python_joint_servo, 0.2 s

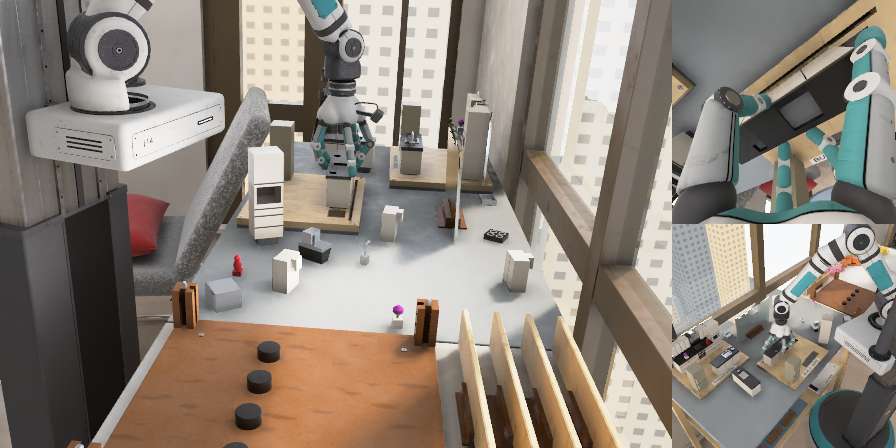R joints -54 30 113 0 36 -142, 349 397 88, 1 1 -100, -96 -28 -1, 60, tips 0 -38 147, 104 -33 137, 22 31 146, -22 31 146, -101 -33 138. Torso joints 762. Base. Camera 851 -969 518, -32 87 -37, 93 36 4
arm.servo_j([-0.941, 0.531, 1.970, -0.007, 0.626, -2.484])
arm.gripper.move(0.060)
arm.move_thumb(0.000, -0.038, 0.147)
arm.move_index(0.104, -0.033, 0.137)
arm.move_middle(0.022, 0.031, 0.146)
arm.move_ring(-0.022, 0.031, 0.146)
arm.move_little(-0.101, -0.033, 0.138)
torso.move(0.762)
base.move(0.000, 0.000, 0.000)

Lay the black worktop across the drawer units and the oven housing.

arm.servo_j([-0.942, 0.524, 1.973, -0.007, 0.630, -2.483])
arm.gripper.move(0.062)
arm.move_thumb(0.000, -0.039, 0.147)
arm.move_index(0.105, -0.034, 0.137)
arm.move_middle(0.023, 0.032, 0.146)
arm.move_ring(-0.023, 0.032, 0.146)
